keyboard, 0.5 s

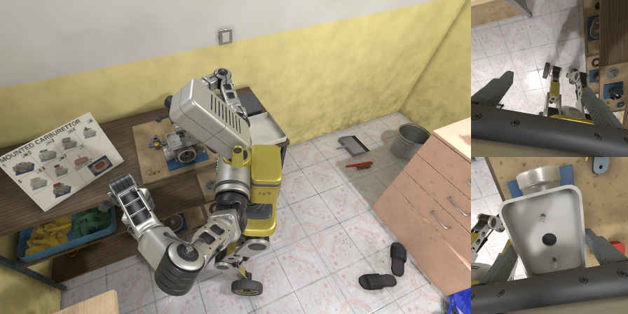R -287 899 896, 0 100 0, -37 0 93, 104. L -314 780 379, 0 100 0, 5 0 100, 110. Base. Camera 1057, -1 76 65, 100 1 0

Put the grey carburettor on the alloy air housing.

R> r1 z6
